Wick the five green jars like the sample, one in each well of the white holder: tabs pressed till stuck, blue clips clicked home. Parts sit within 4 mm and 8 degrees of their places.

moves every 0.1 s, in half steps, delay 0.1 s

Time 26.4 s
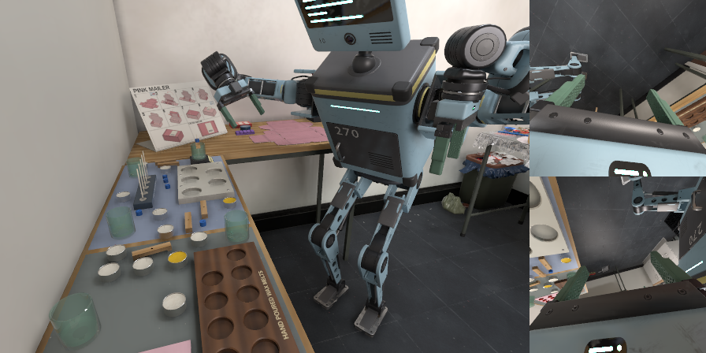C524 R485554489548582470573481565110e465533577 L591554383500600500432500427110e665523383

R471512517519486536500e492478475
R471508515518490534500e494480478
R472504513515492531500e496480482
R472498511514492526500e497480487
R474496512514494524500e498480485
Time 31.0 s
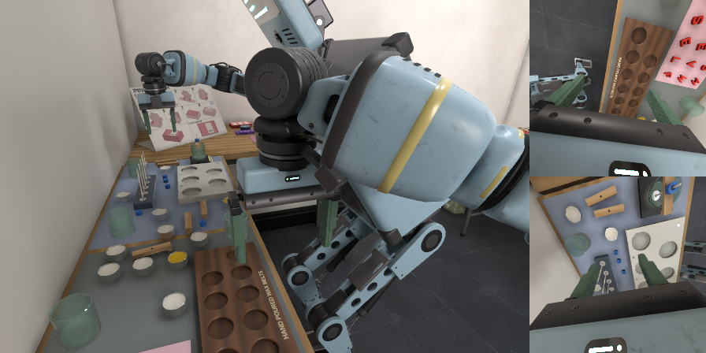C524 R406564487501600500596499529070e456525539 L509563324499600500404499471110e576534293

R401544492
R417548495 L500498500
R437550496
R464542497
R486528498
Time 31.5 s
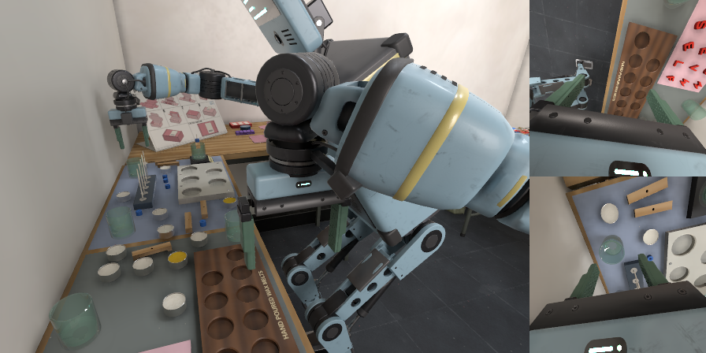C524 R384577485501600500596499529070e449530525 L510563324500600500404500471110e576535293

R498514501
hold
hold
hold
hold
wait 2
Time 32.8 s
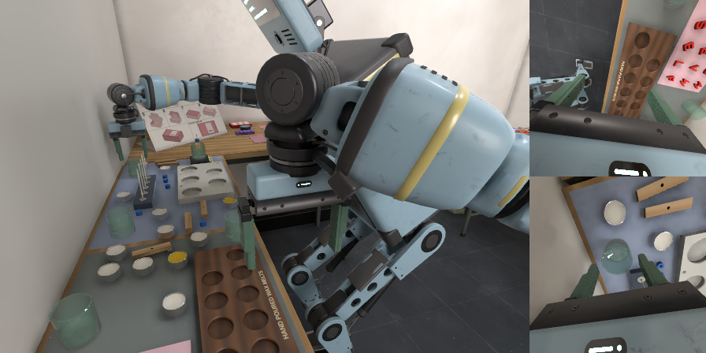C524 R383587485500600501596500529070e448534526 L510563324500600500404500471110e576535293

R500524500
R500514500
hold
R500502500
hold
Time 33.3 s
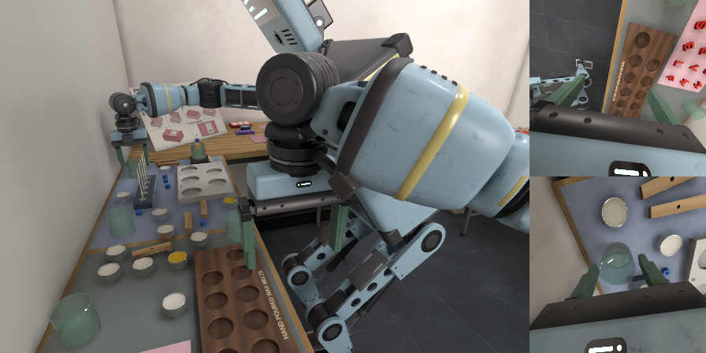C524 R383592485500600501596500529070e448536526 L510563324500600500404500471110e576535293

hold
R500500500500500500474
hold
hold
hold
R500488500
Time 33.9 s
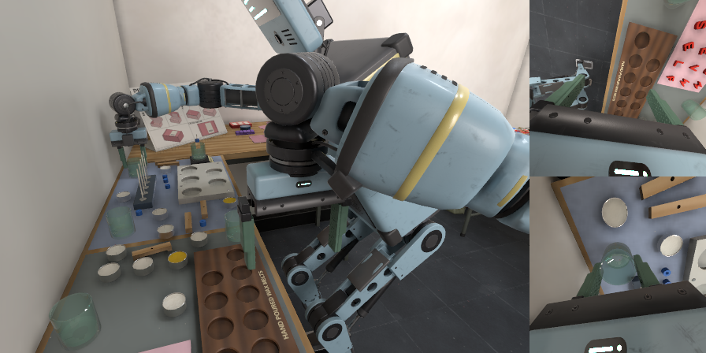C524 R383592485500600501596500529055e448536526 L510563324500600500404500471110e576535293

R500468500
R504442499
R511420499499500502500
R531420502
R561436506
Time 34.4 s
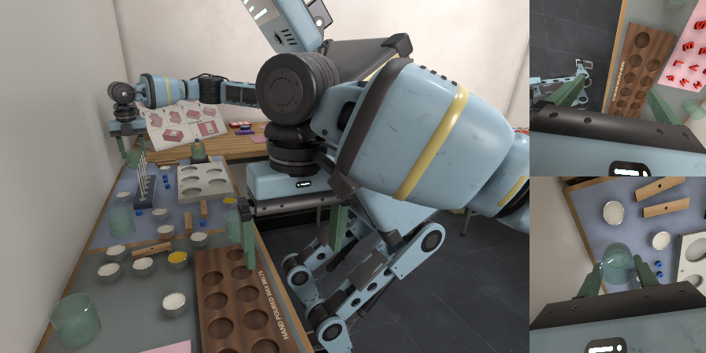C524 R385578485499600500596501529055e450530528 L510563324500600500404500471110e576535293

R585456508e536478565
R595468509
R599482508499502498500
R599496508
R599508508
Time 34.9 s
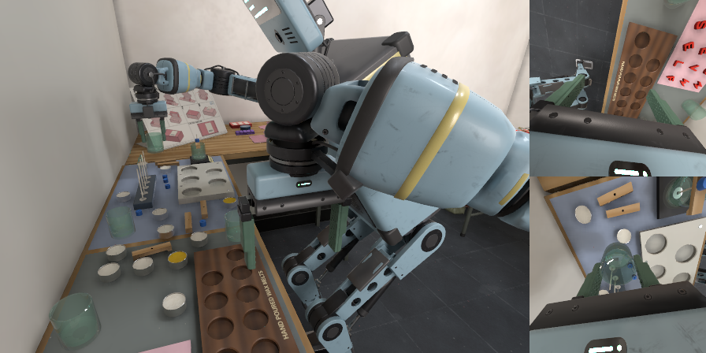C524 R408569487499600500596501528055e460528546 L510563324500600500404500471110e576534293

R597522509
R581538507
R555552504e526512528
R531552502e514510516
R513538499
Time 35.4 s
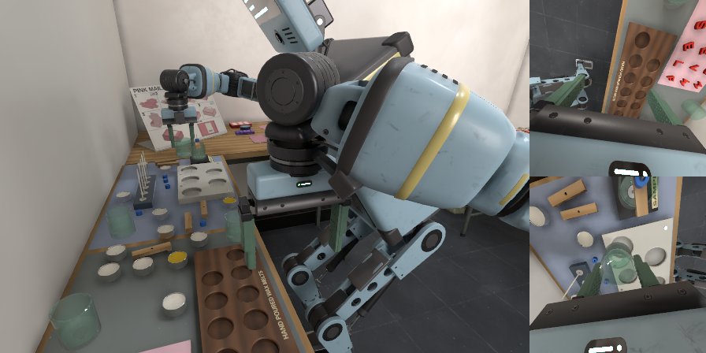C524 R429578489499600500596501528055e468531555 L510563324500600500404500471110e576534293

R504522499
hold
hold
hold
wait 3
R498508499
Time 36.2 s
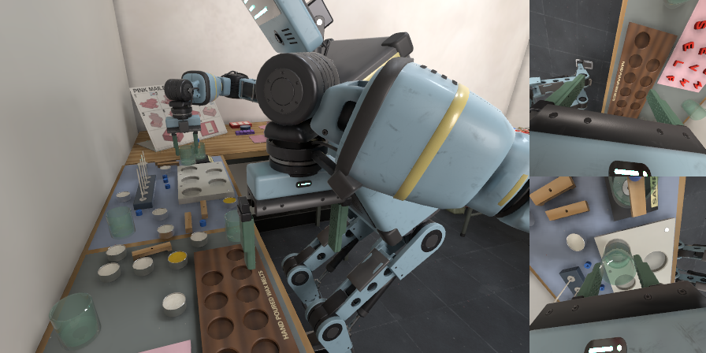C524 R430582489500600500596500528055e468532556 L510563324500600500404500471110e576534293

R497518497
R499528498
R501530498
R500524500
R500518500
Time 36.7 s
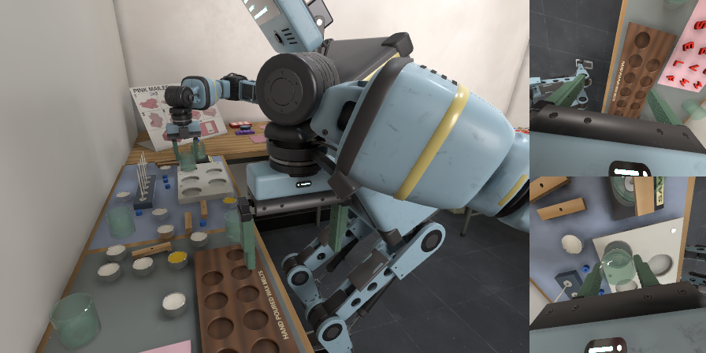C524 R429589489500600500596500528055e468535555 L510563324500600500404500471110e576534293

R500512500
R500508500
hold
hold
R500502500498500499515
hold
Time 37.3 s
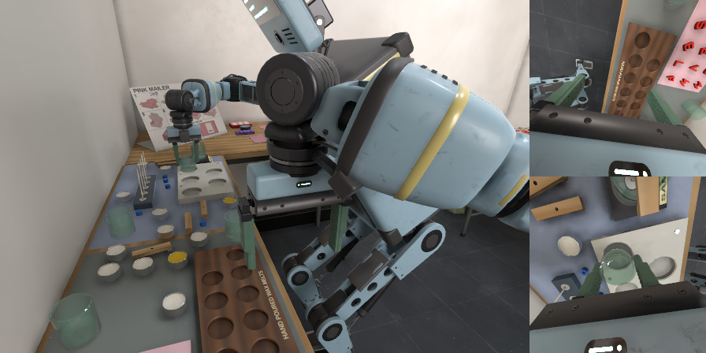C524 R429590489500600500596500528060e468535555 L510563324500600500404500471110e576534293

hold
hold
R500488500
R500466500
R499440498
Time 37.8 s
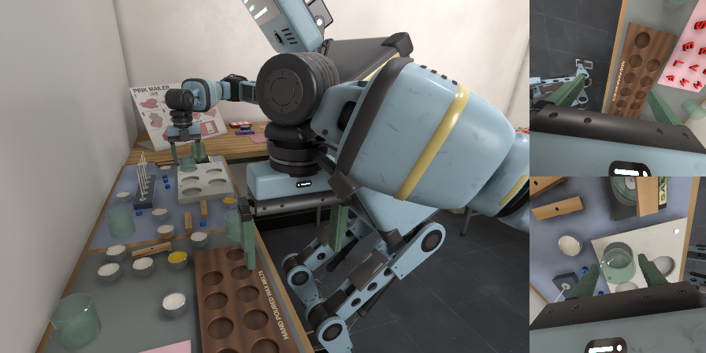C524 R429587489500600499596500528070e468535556 L510563324500600500404500471110e576534293

R498420491
R494422467e479464472
R488438435
R484458413
R482474404
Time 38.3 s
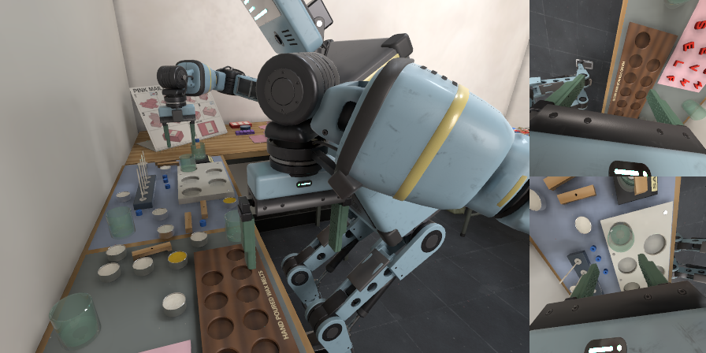C524 R427570476500600499596500528070e460527545 L510563324500600500404500471110e576535293

R482486402
R483492400
R481498398500498500500
R480502395e465486404
R481504398
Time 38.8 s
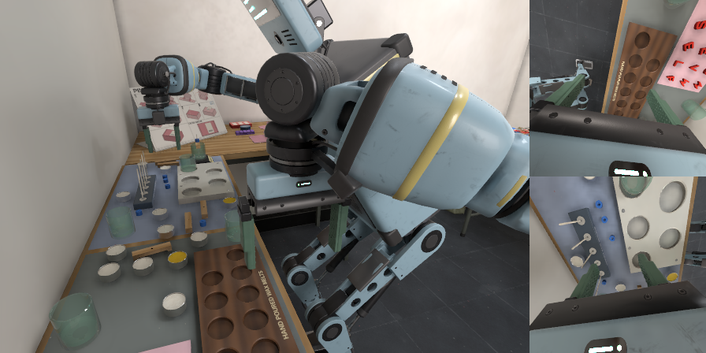C524 R422568449501600500596499529070e448523521 L510563324500600500404500471110e576535293

R481506398
R483512400
R481512400
R480514402
R481518400
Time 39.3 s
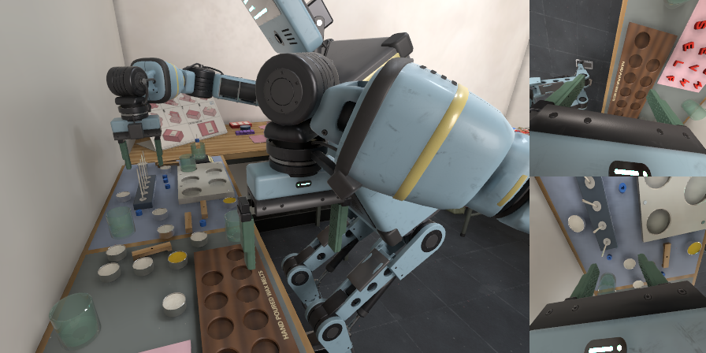C524 R417570422501600500596499529070e445523493 L510563324500600500404500471110e576535293

R483522400
R482526402499500502500
R482530412
R486534428
R490534450
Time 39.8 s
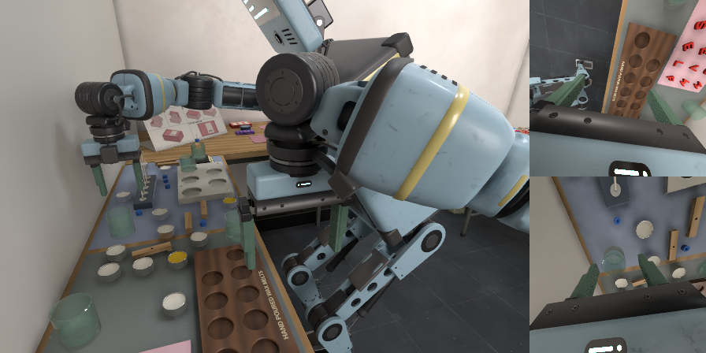C524 R413578397501600500596499529070e450529465 L510563324500600500404500471110e576535293

R494528476
R496520493
hold
R500502500
hold
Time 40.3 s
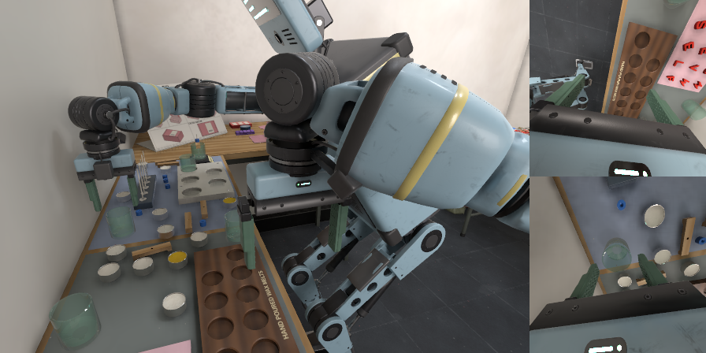C524 R413582394500600500596500529070e451531460 L510563324500600500404500471110e576535293

hold
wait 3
R499512502
R498524501
R498536501
R500540500
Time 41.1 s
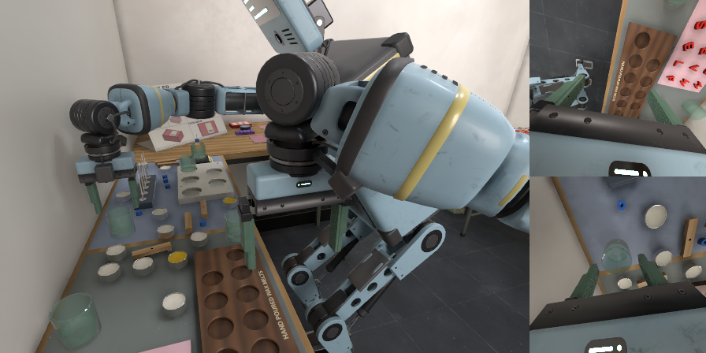C524 R412585394500600500596500529070e451533461 L510563324500600500404500471110e576535293

R500534500
R500522500
hold
R500502500
hold
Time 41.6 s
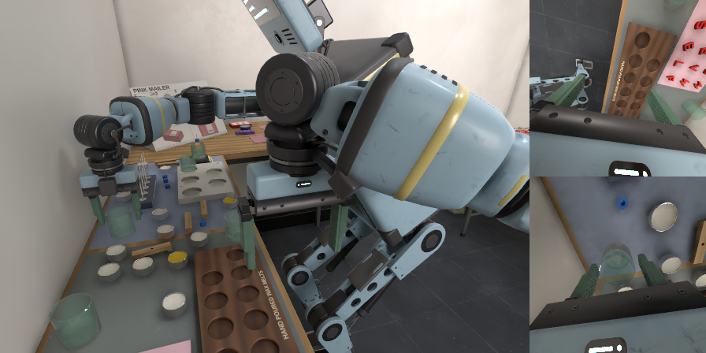C524 R412592394500600500596500529070e451536461 L510563324500600500404500471110e576535293

hold
R500500500500500500474
hold
hold
hold
R500486500
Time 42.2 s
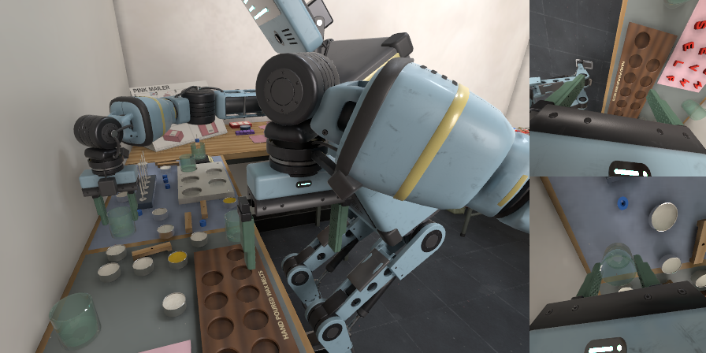C524 R412592394500600500596500529055e451536461 L510563324500600500404500471110e576535293

R500464500
R501438504
R503418511
R508418531
R521434561e479454581 Le501500498
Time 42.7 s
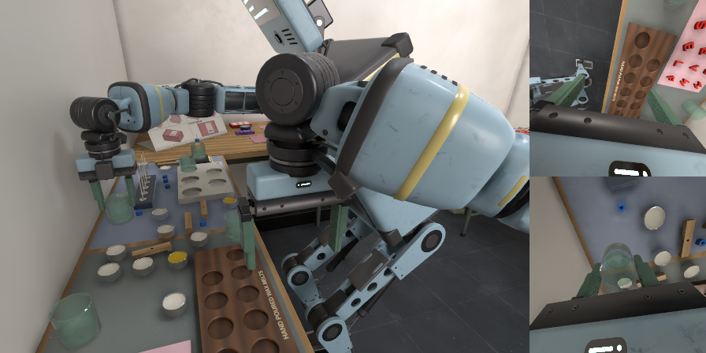C524 R413575397500600500596500529055e450527465 L510563324500600500404500471110e576535293

R529456586
R532474597
R534488600
R536496600
R535500602
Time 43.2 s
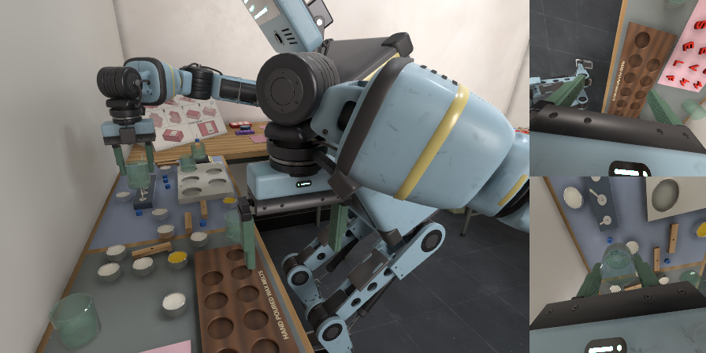C524 R422569422499600499596501529055e445522496 L510563324500600500404500471110e576535293

R536506600
R536512600
R536516600e522506603
R534522600
R532526597
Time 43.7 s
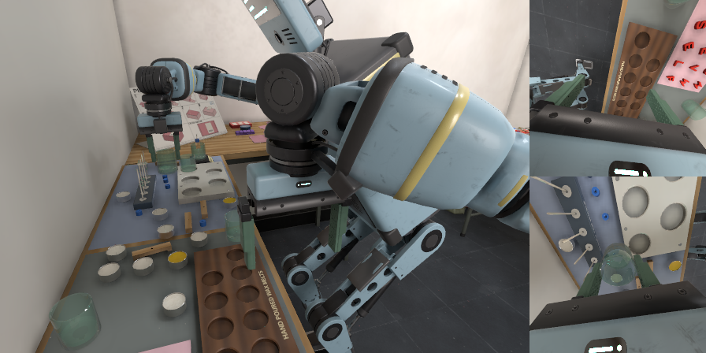C524 R430571447499600499596501529055e449524524 L510563324500600500404500471110e576534293

R530534589502500499500
R524538573
R516536548
R508530523
R502520507
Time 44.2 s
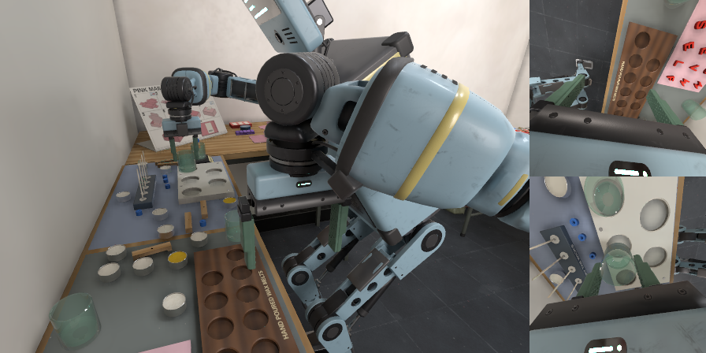C524 R436580466500600500596500529055e456530540 L510563324500600500404500471110e576534293

hold
R500502500
hold
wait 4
R501508498
R501518498
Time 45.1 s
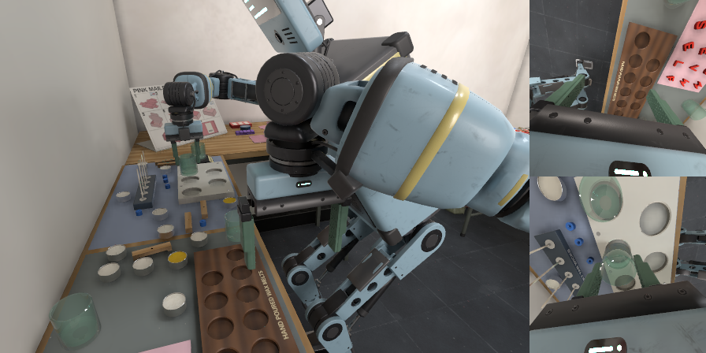C524 R436583466500600500596500529055e456531540 L510563324500600500404500471110e576534293

R501526498
R500528500
R500524500e499504498
R500520500
R500510500
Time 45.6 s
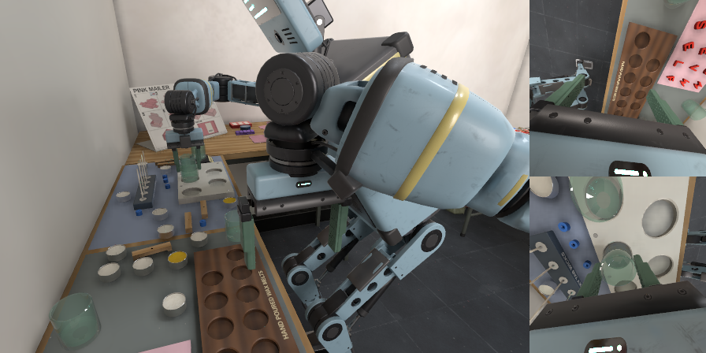C524 R436589466500600501596500529055e456533540 L510563324500600500404500471110e576535293

R500506500
hold
hold
hold
R500500500500500500515
hold
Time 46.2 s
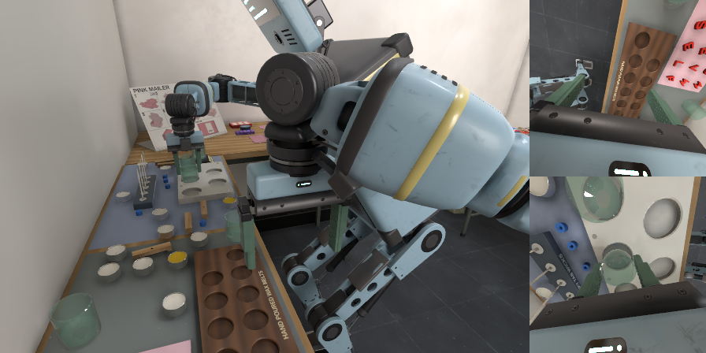C524 R436590466500600500596500529055e456533540 L510563324500600500404500471110e576535293

hold
hold
R500488500
R500466500
R501440498
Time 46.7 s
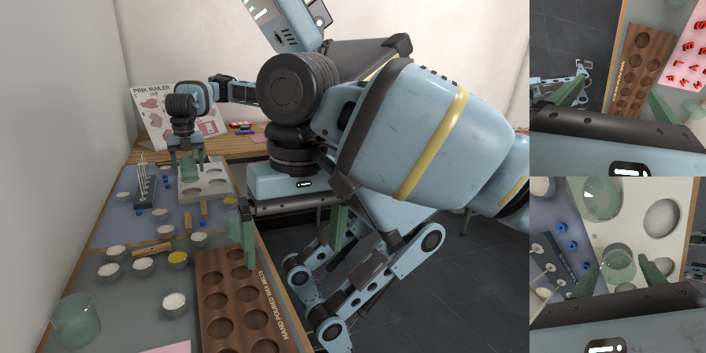C524 R436589466500600500596500529070e456532540 L510563324500600500404500471110e576535293

R501420496
R508412484e496458482
R522416462e490452468
R534432441e481456447
R544456427e476468436
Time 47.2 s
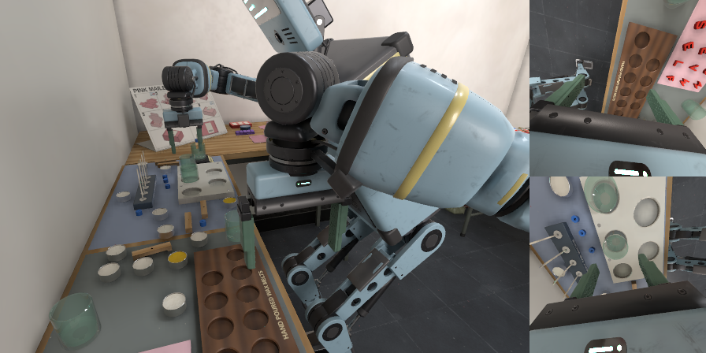C524 R440567460500600500596500529070e454522533 L510563324500600500404500471110e576534293

R551472418e476470427
R552484412e477472422
R553494410e479478414
R555502411e483482415
R554508413
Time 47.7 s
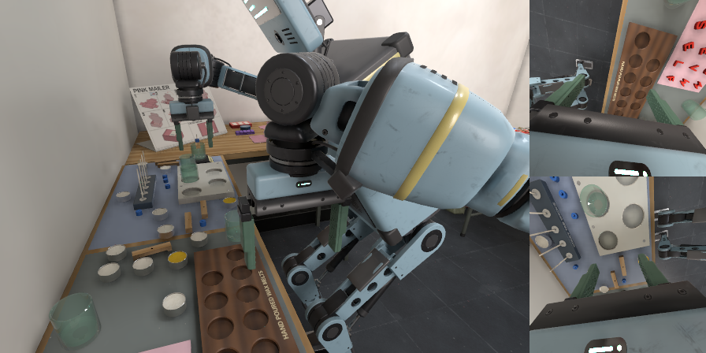C524 R453562437500600501596500529070e448515511 L510563324500600500404500471110e576535293

R552514414
R552518412
R552520412
R552524414e508496407
R551528416
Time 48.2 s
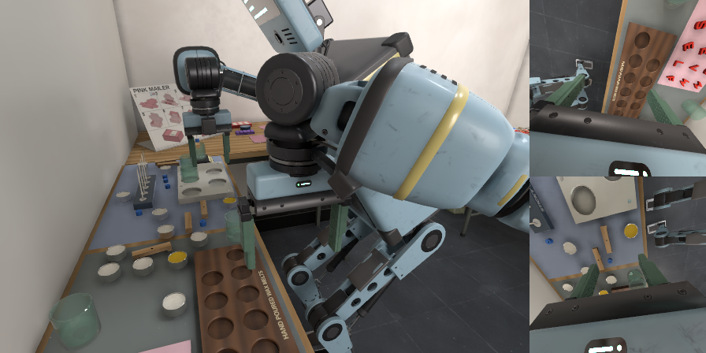C524 R468566414500600501596500529070e448514485 L510563324500600500404500471110e576534293

R551532416498500499500
R551538418
R544540427
R536542441
R525540461
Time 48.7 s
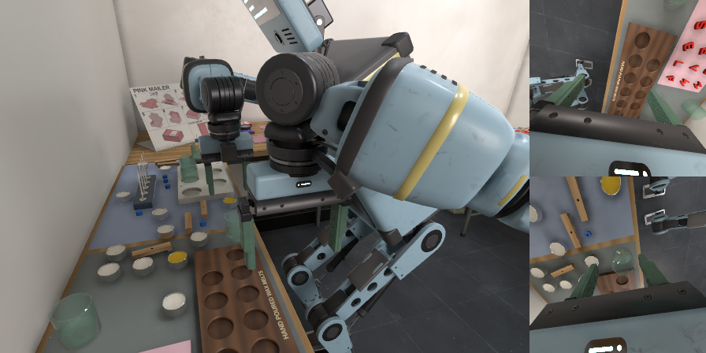C524 R481576393500600501596500529070e453518463 L510563324500600500404500471110e576534293

R511532480
R503520495
hold
hold
hold
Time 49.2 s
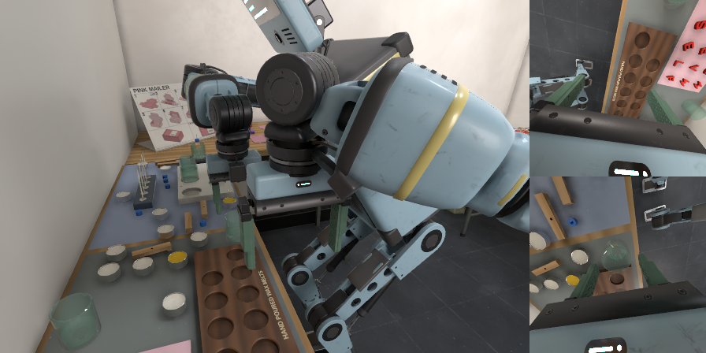C524 R483582389500600500596500529070e454521460 L510563324500600500404500471110e576534293

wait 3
R498508499
R499516498
R499526498
R500534500
R500534500
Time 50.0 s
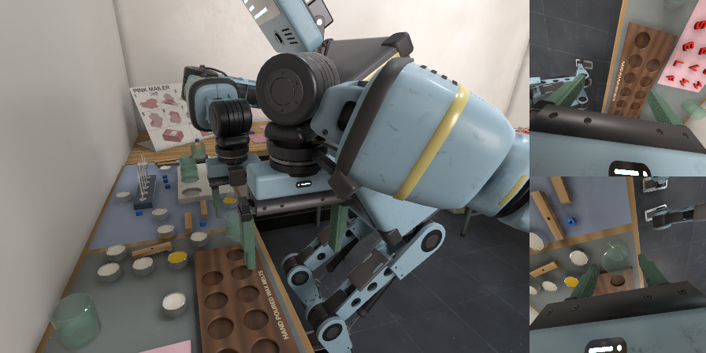C524 R483586389500600500596500529070e453523459 L510563324500600500404500471110e576534293

R500528500
R500520500
R500512500
R500506500
hold
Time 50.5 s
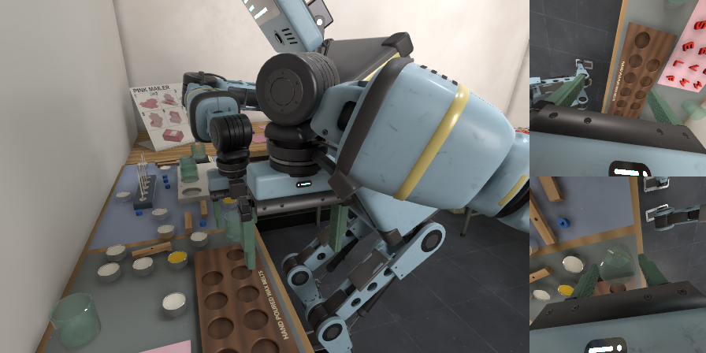C524 R483592389500600500596500529070e453526459 L510563324500600500404500471110e576534293

hold
hold
R500500500500500500474
hold
hold
hold
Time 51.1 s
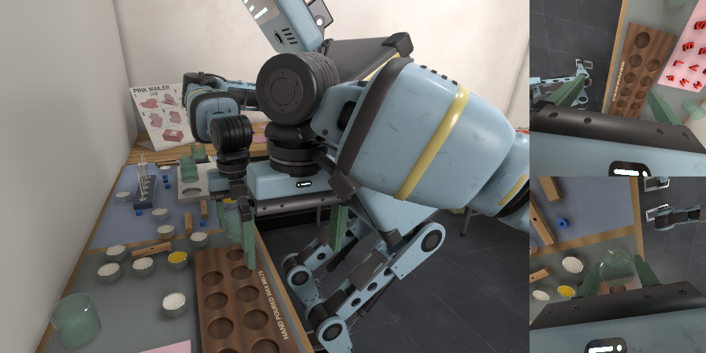C524 R483592389500600500596500529055e453526459 L510563324500600500404500471110e576534293

hold
hold
R500486500
R500462500e503474505
R499434502e506456508
R498414506
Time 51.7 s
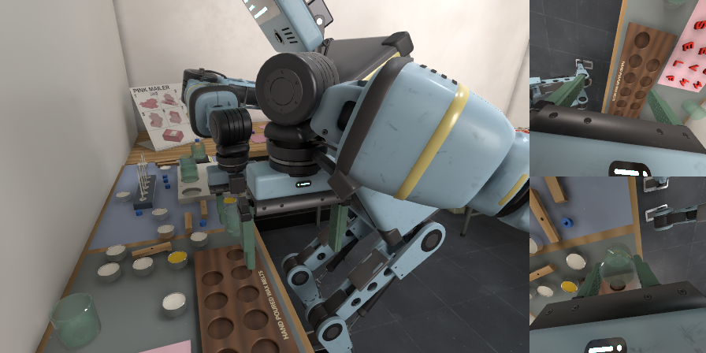C524 R483584389500600500596500529055e454521460 L510563324500600500404500471110e576534293

R491410527
R482416553
R475436578
R471456594
R469474601
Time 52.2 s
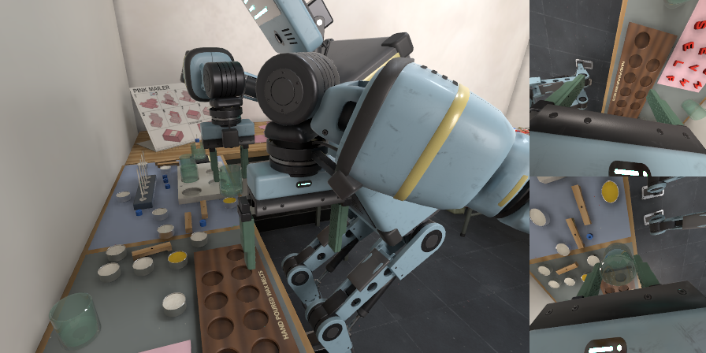C524 R478565404500600499596500529055e450512477 L510563324500600500404500471110e576535293

R466486605
R466496605e489504611
R468504605e497506613
R468508605
R468510607
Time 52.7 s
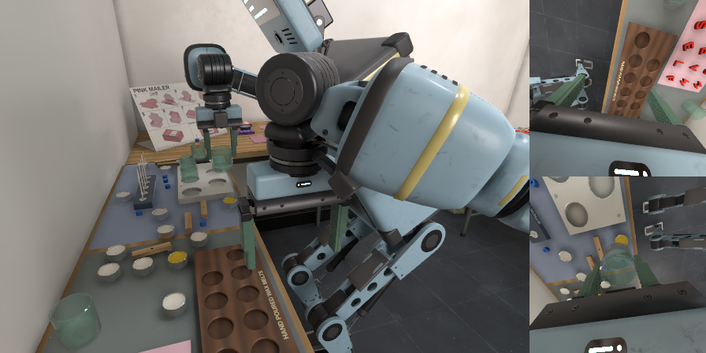C524 R468564436500600499596500529055e448514507 L510563324500600500404500471110e576534293

R468514605
R469518603
R469522603e537530609
R469526603e547530605
R469530601e554534601
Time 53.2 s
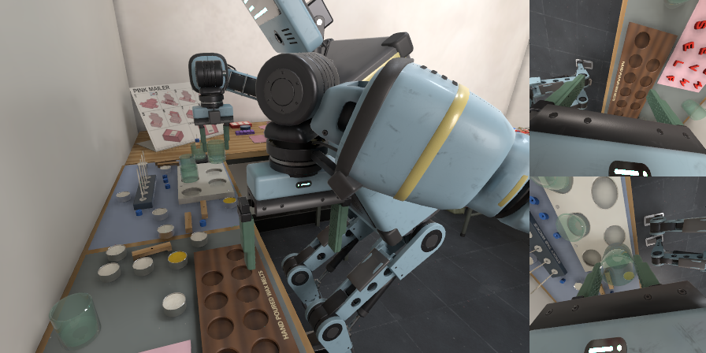C524 R460569461500600500596500529055e456523538 L510563324500600500404500471110e576534293

R470534600
R472538590
R477540572
R483538549
R491532525
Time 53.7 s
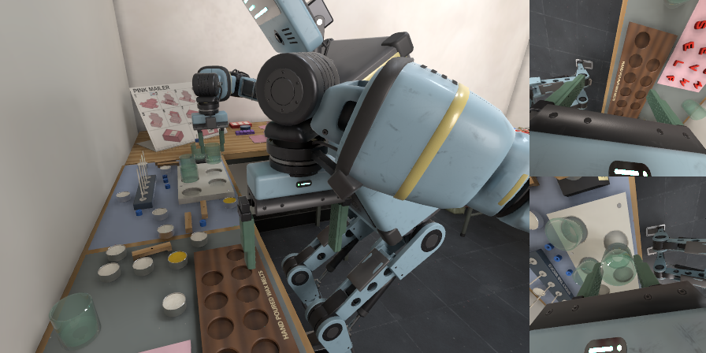C524 R453580482500600500596500529055e470532557 L510563324500600500404500471110e576534293

R498520508
hold
R500500500500502500500
hold
hold
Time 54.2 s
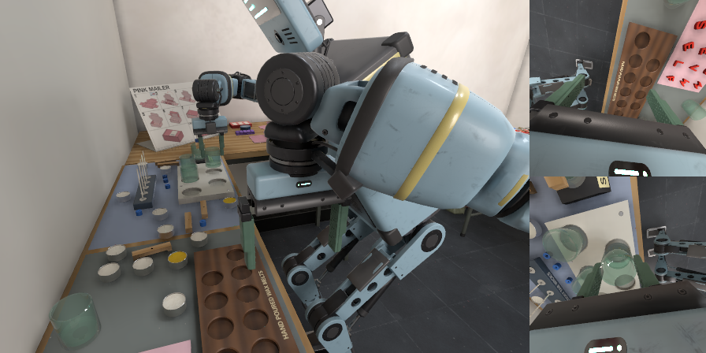C524 R453582483500600500596500528055e471533558 L510563324500600500404500471110e576534293

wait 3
R499508498
R499518498
R498528499
R500530500
R502524501
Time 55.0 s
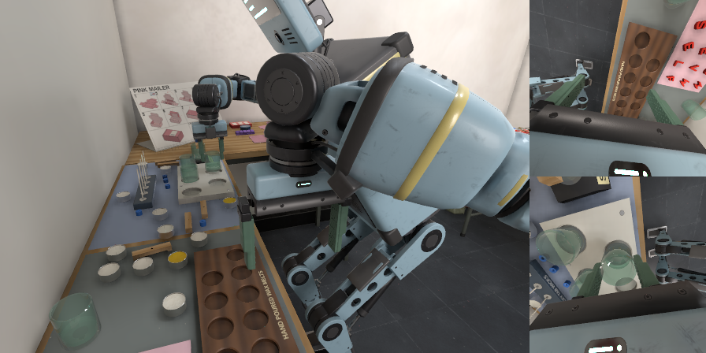C524 R453588483500600500596500528055e470535558 L510563324500600500404500471110e576534293

R502518501
R500512500
R500508500
hold
hold
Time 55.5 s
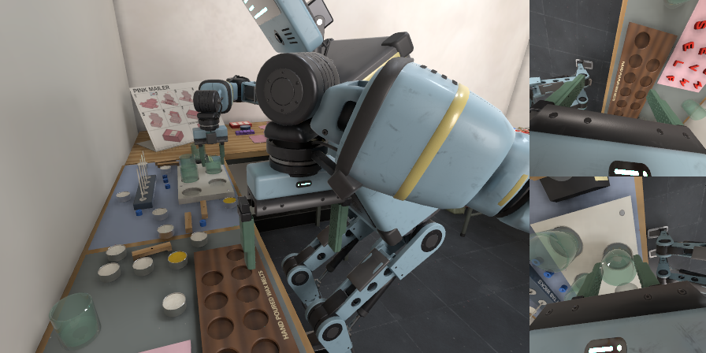C524 R453591483500600500596500528055e471536558 L510563324500600500404500471110e576534293

R500502500500500500515 L500500500500500500460
hold
hold
hold
hold
hold
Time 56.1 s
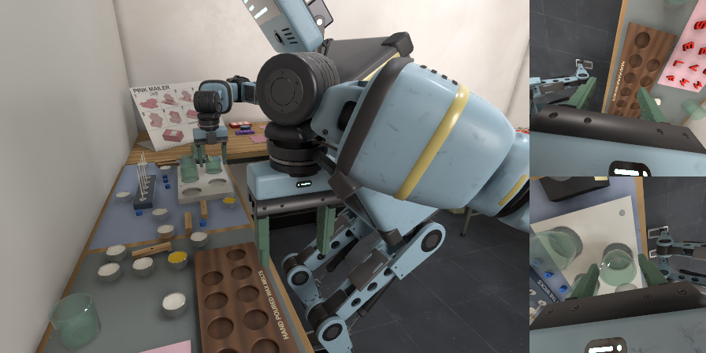C524 R453591483500600500596500528070e471537558 L510563324500600500404500471070e576534293

hold
hold
L499502489
L496504470504500499500
R500488500 L492506444506500500500
R500470500 L487510424506500502500
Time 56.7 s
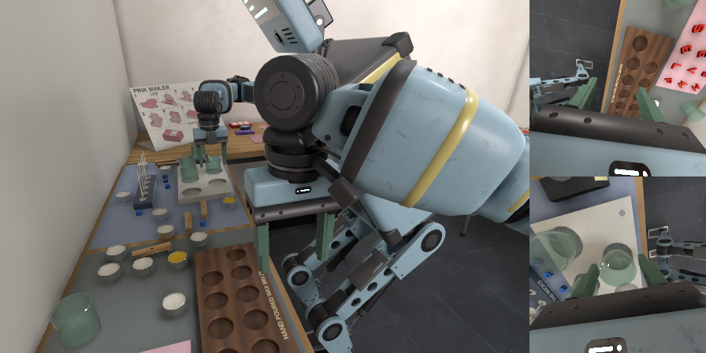C524 R453590483500600500596500528070e471536558 L509564317500600503404501471070e578536294

R500448500e500476500 L486514413506500502500
R499430502e501472496 L485516407506500502500
R499426518e514478510 L486518405505500503500
R500434546e535488526 L486520405503500503500
R503446567500498500500e553498541 L486524405503500503500
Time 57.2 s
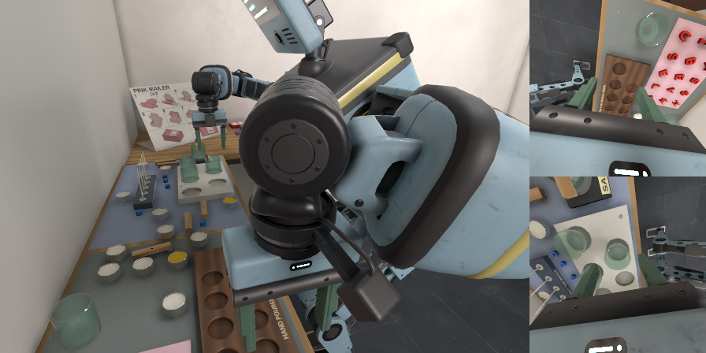C524 R453572490500600500596500528070e474531561 L505569290498600509404501471070e580537294

R503458575e559506543 L485530409504500501500
R503466575 L486534420506500502500
R502474569 L488540435505500503500
R502482556 L492538459
R501486542 L497532481
